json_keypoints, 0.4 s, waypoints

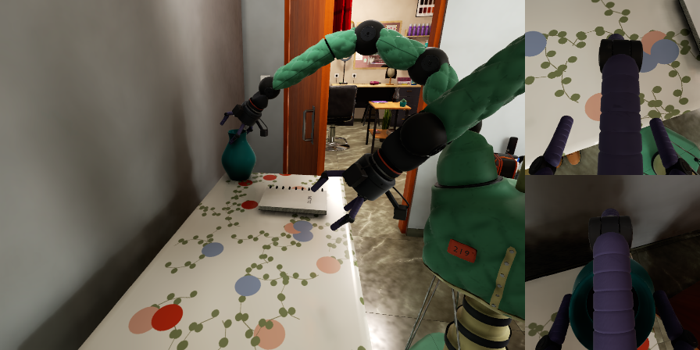R 424 -818 173, 35 -57 -74, -54 -77 33, 102. L 518 -203 135, 28 -59 -76, -62 -71 32, 99. Camera 985 213 451, -53 -77 -36, -82 57 -2
{"right": {"points": [381.9, -749.6, 261.7, 457.4, -770.6, 152.4, 391.5, -864.8, 192.8]}, "left": {"points": [485.0, -132.7, 226.7, 481.0, -245.5, 154.4, 555.3, -160.4, 116.0]}}

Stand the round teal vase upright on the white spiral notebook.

{"right": {"points": [382.4, -749.3, 261.3, 450.1, -781.8, 156.6, 399.4, -854.1, 188.4]}, "left": {"points": [485.2, -133.0, 226.6, 481.1, -245.7, 154.3, 555.4, -160.6, 115.8]}}
